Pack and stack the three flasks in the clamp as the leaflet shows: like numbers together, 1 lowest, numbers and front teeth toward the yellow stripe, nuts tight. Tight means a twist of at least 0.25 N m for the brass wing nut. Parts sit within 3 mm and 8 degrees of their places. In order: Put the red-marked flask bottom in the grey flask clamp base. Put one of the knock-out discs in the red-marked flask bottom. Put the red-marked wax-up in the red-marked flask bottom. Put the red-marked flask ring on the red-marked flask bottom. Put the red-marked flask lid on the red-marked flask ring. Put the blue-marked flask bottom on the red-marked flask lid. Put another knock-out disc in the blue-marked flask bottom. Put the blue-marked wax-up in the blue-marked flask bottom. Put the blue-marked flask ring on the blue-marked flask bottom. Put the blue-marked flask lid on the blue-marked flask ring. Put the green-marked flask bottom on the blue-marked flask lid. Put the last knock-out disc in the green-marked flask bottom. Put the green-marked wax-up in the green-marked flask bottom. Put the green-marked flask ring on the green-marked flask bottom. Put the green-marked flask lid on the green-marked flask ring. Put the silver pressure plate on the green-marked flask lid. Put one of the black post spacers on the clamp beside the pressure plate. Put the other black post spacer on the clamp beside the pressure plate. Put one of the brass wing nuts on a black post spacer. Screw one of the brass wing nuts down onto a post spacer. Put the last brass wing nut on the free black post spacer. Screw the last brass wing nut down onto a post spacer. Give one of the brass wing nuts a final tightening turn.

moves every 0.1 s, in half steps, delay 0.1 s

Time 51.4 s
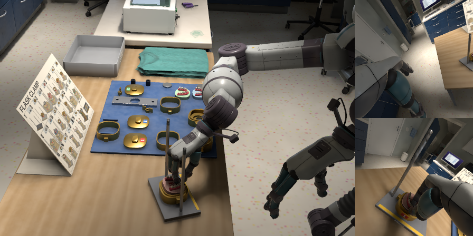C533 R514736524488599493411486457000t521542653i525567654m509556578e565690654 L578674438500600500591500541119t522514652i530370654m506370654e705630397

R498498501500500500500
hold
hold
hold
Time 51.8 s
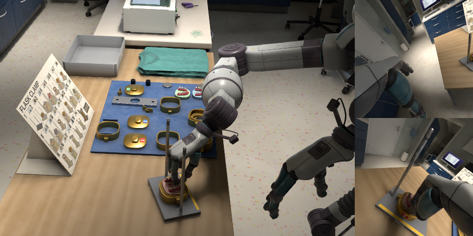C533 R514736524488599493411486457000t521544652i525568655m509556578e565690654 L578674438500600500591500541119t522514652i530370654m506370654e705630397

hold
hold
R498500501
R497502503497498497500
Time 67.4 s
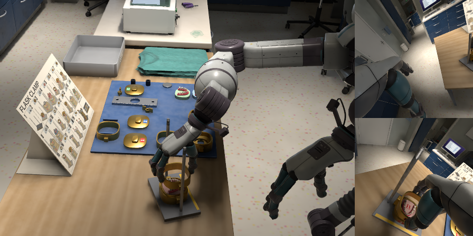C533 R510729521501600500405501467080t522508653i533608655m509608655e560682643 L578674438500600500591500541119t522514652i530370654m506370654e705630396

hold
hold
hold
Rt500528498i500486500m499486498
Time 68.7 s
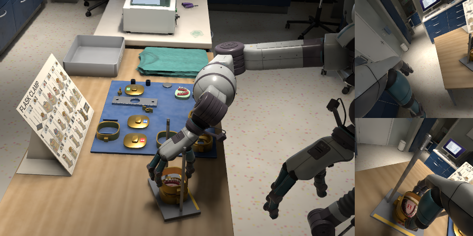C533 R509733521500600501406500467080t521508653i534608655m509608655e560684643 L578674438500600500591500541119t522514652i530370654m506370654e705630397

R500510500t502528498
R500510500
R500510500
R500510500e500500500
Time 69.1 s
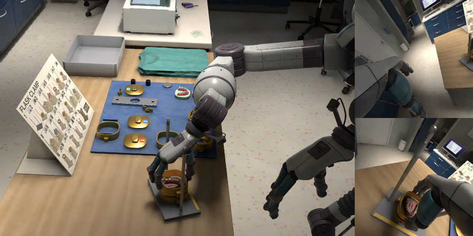C533 R509735521500600501406500467080t521508653i534608655m509608655e561685643 L578674438500600500591500541119t522514652i530370654m506370654e705630397

R500510500
R501508502
R500504500
R500500500
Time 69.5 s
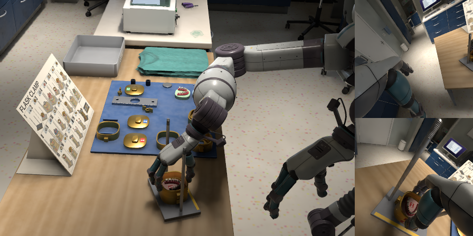C533 R509737521500600501406500467080t521508653i534608655m509608654e561685643 L578674438500600500591500541119t522514652i530370654m506370654e705630397

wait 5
Rt501518499i499492500m500492499
Rt500503500i500499500m500498500
Rt500499500i500501500m500501500
hold
Rt500499500i500501500m500501500
Ri500501500m500501500
Rt500497500i500504500m500504500
Rt500493500i500507500m500508500
Rt500494500m500506500
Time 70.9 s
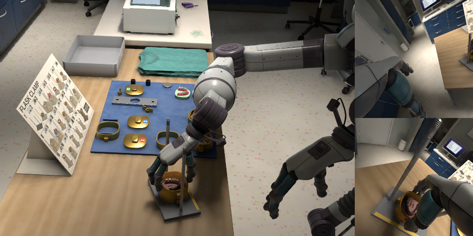C533 R509737521500600501406500467088t521504653i534612655m509612655e561685643 L578674438500600500591500541119t522514652i530370654m506370654e705630397

Rt500497500i500503500m500503500
R500494500
R500478500
R500460500
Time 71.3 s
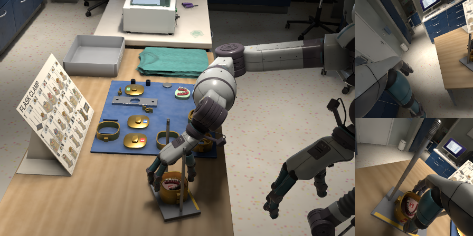C533 R509735521500600501406500467097t521499653i534617655m509617655e561685643 L578674438500600500591500541119t522514652i530370654m506370654e705630397

R500450500498500501500
R500456500
R500474500
hold
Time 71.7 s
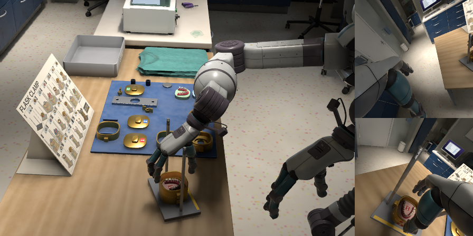C533 R509727521499600500406499467097t521499653i534617655m509617655e560681643 L578674438500600500591500541119t522514652i530370654m506370654e705630397

hold
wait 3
Ri498501500m500496499
Rt500496500i495505500m498477493
Rt500491499i492510499m498449472
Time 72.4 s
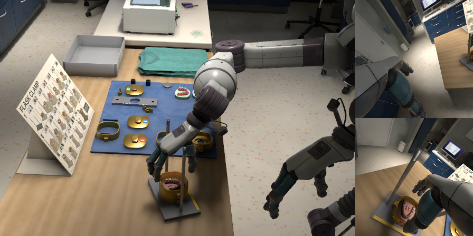C533 R509727521500600500406500467097t521499653i534617655m509616654e560681643 L578674438500600500591500541119t522514652i530370654m506370654e705630397

Rt500488499i492510499m499446450
Rt500491499i492507498m501463448
hold
hold
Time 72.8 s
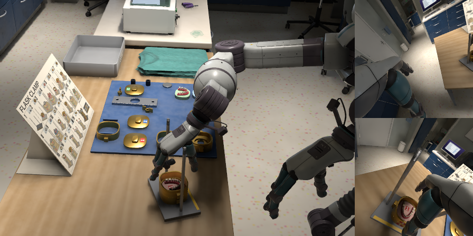C533 R509727521500600500406500467085t521487652i523628653m508556601e560681643 L578674438500600500591500541119t522514652i530370654m506370654e705630397

Rm500499495
hold
hold
hold
R517492509500502500500t500506501i500498500e502490512
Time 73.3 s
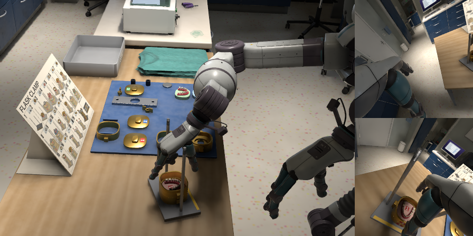C533 R509727521500600500406500467084t521487652i521629653m508554593e560681643 L578674438500600500591500541119t522514652i530370654m506370654e705630397

R535486521t500509501i500495501
R554486534500504500500t500512501i500492501
R568494544500506500500t500511500i500493500
R570498558500508500500t500511500i500494499e520502559
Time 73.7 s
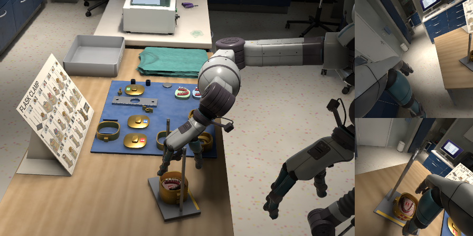C533 R515725525499600500405499468071t521495653i522619656m508554593e561680648 L578674438500600500591500541119t522514652i530370654m506370654e705630397

R567500570500508500500t500511500i500495498e524500568
R551500579502508499500t500510499i500494499e528498571
R531502583502508499500t501510494i500493499e530500572
R497502582501510498500t502511487i500491497e531496568
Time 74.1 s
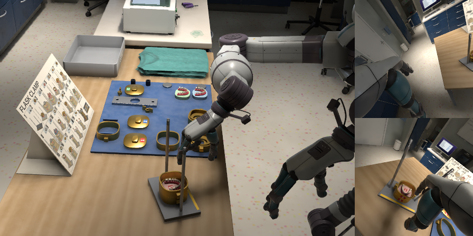C533 R528724539498600499404498473054t521509653i522612655m508554593e566681661 L578674438500600500591500541119t522514652i530370654m506370654e706630397

R472504579499510498500t502511483i500490491e531496562
R443504575500510500500i501490486e528494552
R428508574500510500500t501506492i503490484e526496544
R417506571500510500500t501507496i503491489e521494535
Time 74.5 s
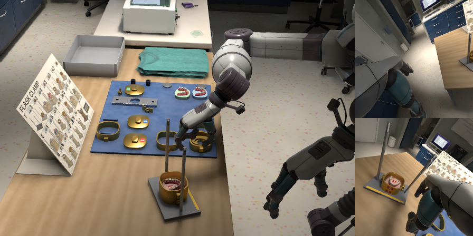C533 R522725557498600499402498481032t524523636i523596643m508554593e573680676 L578674438500600500591500541119t522514652i530370654m506370654e706630397

R412508570500512500500t500507498i502490495e517494528
R410510569501512502500t500502499i501497499e513498521
R408512569501512502500t499499500i500497500e511500517
R410518569501510502500t500498500i500498500e510502514
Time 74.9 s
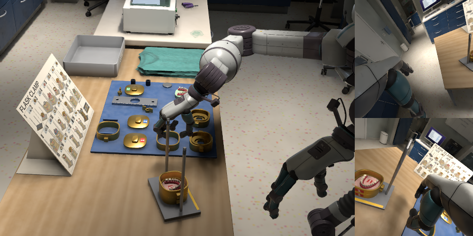C533 R503727571498600500401498489021t524529633i525587635m508554593e576680681 L578674438500600500591500541119t522514652i530370654m506370654e705630397

R410518569501510502500t500502500e507500510
R412518568499512502500t500502499i500498499e504502505
R411518566499512504500t501507499i501494498m500500498e503504503
R420526560499510504500t500502500i500499500m500500501e502508499
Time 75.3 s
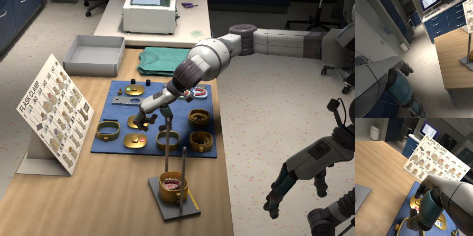C533 R487730583498600500400498495020t524529633i525585635m508554593e577680682 L578674438500600500591500541119t522514652i530370654m506370654e705630397

R433536549501508502500t500502500i500498500m501500500e498512494
R459540531501506502500t500499501i500503501m500500501e500516494
R481536514e501516496
R495522504i500502500
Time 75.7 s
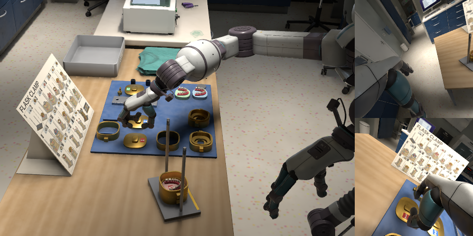C533 R473737593498600500400498501016t524532633i526583635m509554593e577681681 L578674438500600500591500541119t522514652i530370654m506370654e705630397

R500510500
hold
hold
hold
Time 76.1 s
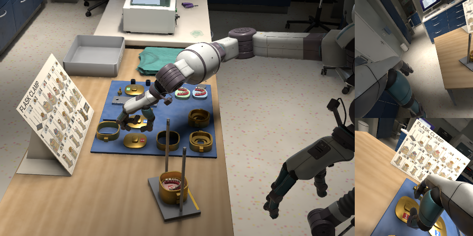C533 R473739593497600500400497502017t524532634i526585635m508554593e577683681 L578674438500600500591500541119t522514652i530370654m506370654e705630397

R498514499
R496528499
R496538499500498500500
R498538499
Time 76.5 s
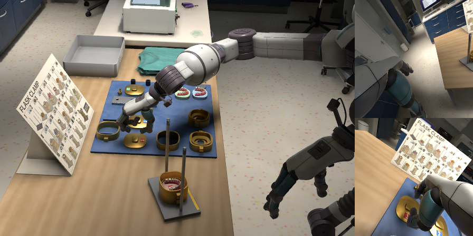C533 R472742593497600500400497502017t524532634i526585635m508554593e577684680 L578674438500600500591500541119t522514652i530370654m506370654e705630397

R499536498
R499528498
R500516500
hold
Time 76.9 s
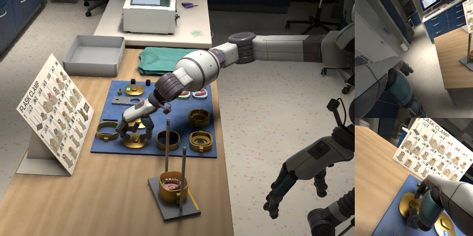C533 R472749593497600500400497501017t524532634i526585635m508554593e577688680 L578674438500600500591500541119t522514652i530370654m506370654e705630397

hold
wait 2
R500502500
hold
R500502500
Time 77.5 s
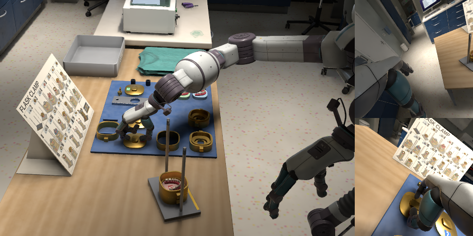C533 R472750593497600500400497501017t524532634i526585635m508554593e577688680 L578674438500600500591500541119t522514652i530370654m506370654e705630397

R500502500
R500504500
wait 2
R500498500t500504500i500497500
R500496500t500505500i500495500
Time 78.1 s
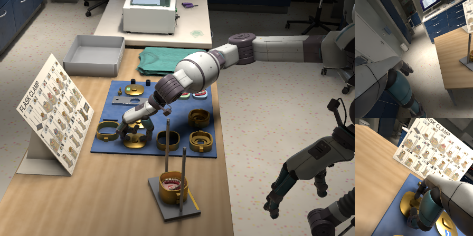C533 R472750593497600500400497501017t524532633i526584635m508554593e578688680 L578674438500600500591500541119t522514652i530370654m506370654e705630397

R500494500
Ri501495500
R500496500i501495500
Rt500501500
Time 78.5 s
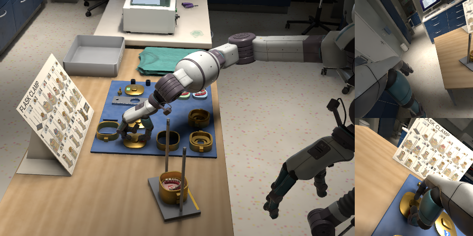C533 R472749593497600500400497501009t524537633i526578635m508554593e577688680 L578674438500600500591500541119t522514652i530370654m506370654e705630397

Rt500502500i500495500
Rt500503500i499500500
Rt500503500i500501500
R500502500t500502498i501497498
Rt501508496i502491496m500500497
Rt501513493i502485493m500499496
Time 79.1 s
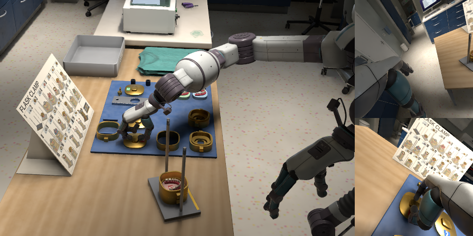C533 R472749593497600500400497501007t524538633i527577635m508554592e577688680 L578674438500600500591500541119t522514652i530370654m506370654e705630397

R500500500t501515493i502485493
Rt502516493i503484493m500500496
R500498500i503484492m500500496
R500496500
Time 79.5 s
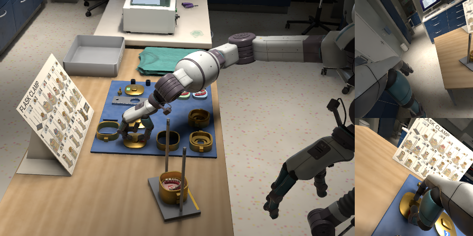C533 R472749593497600500400497501006t524538634i527576636m508554587e577688680 L578674438500600500591500541119t522514652i530370654m506370654e705630397

Rm500500496
R500494500
Rm501500496
hold
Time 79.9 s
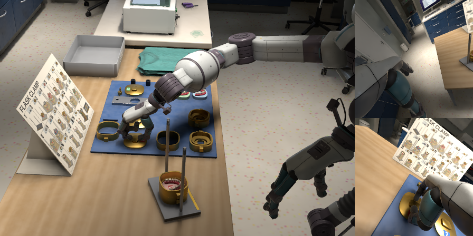C533 R472749593497600500400497501006t524538634i526576636m508554583e577688680 L578674438500600500591500541119t522514652i530370654m506370654e705630397

Rm500501497
hold
hold
R500494500m500501499
R502488499
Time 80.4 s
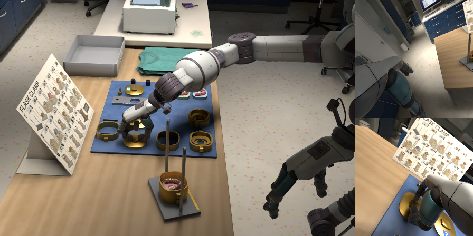C533 R472749593497600500400497501007t524538634i526576636m509555580e577688680 L578674438500600500591500541119t522514652i530370654m506370654e705630397

R502478499
R503470497
R510454491
R518444484500498500500e495474506
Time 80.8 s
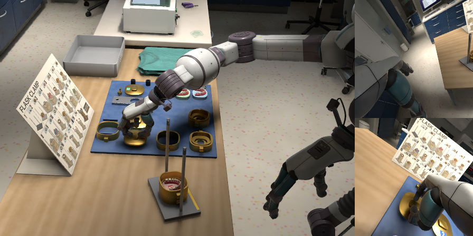C533 R472744593496600500400496501007t524538634i526576636m509556579e577687680 L578674438500600500591500541119t522514652i530370654m506370654e705630397

R531442472500496500500e498472507
R547450461500494500500e497478503
R563456446500490500500e498486501
R573462438502490499500e496490499
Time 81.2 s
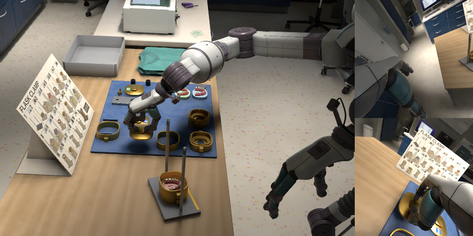C533 R482733585496600500400496497007t524538634i526575636m509556579e577682681 L578674438500600500591500541119t522514652i530370654m506370654e705630397

R580464432501488498500e494492495
R585468429499488498500e491492490
R586470426499488498500e490492486
R589478427499490498500e488500481
